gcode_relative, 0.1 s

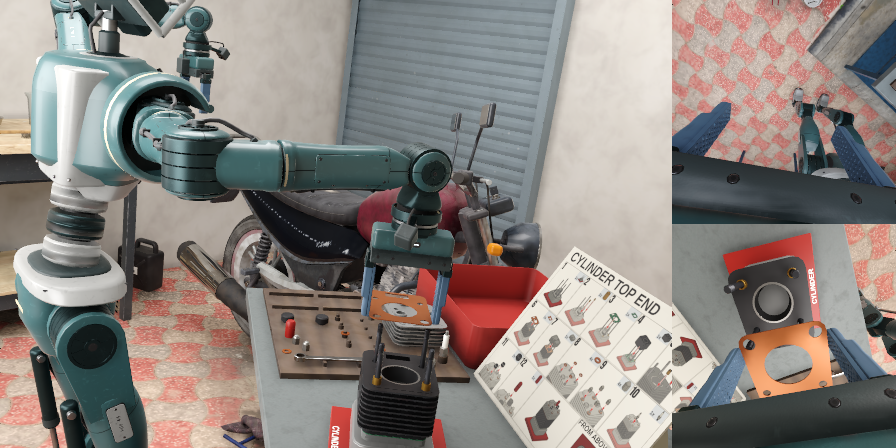R 258 -632 220, 0 1 -100, -82 58 1, 89. L 356 348 371, 0 0 -100, 0 -100 0, 110. Base. Camera -396 -1345 592, 57 78 -26, 82 -56 12

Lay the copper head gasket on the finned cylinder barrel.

T1 G91 G1 X-6.9 Y-12.9 Z-2.2 A0.1 B0.2 C-0.2 S78.5
